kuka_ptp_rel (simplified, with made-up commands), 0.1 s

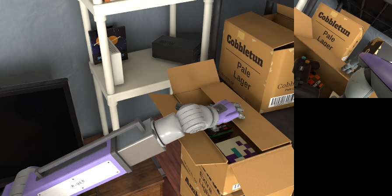R joints 87 116 97 36 -60 -27, 226 -663 73, 34 -34 -88, 44 -77 47, 67, tips 15 7 122, 21 88 123, 4 90 123, -12 89 120, -28 90 104. Torso joints 674. Camera -482 -395 669, 82 -1 -57, -4 -100 -5

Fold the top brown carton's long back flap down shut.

PTP_REL {A1 1.54, A2 1.66, A3 -1.8, A4 1.29, A5 -2.18, A6 -0.39}
GRIP(65.1)
